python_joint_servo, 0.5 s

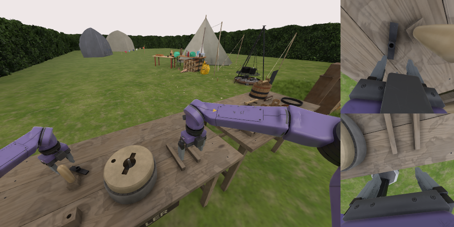R joints 130 32 61 101 93 95 3, 478 -109 194, 1 0 -100, 43 -90 0, 94. L joints 93 74 83 76 58 105 40, 514 533 66, 0 1 -100, -95 33 0, 56. Torso joints 676. Base. Camera 140 -3 614, 85 -3 -53, -4 -100 0
right.servo_j([2.267, 0.553, 1.068, 1.765, 1.621, 1.662, 0.060])
right.gripper.move(0.094)
left.servo_j([1.625, 1.286, 1.453, 1.330, 1.017, 1.829, 0.705])
left.gripper.move(0.056)
torso.move(0.676)
base.move(0.000, 0.000, 0.000)

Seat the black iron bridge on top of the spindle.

left.servo_j([1.558, 1.276, 1.514, 1.344, 1.006, 1.820, 0.734])
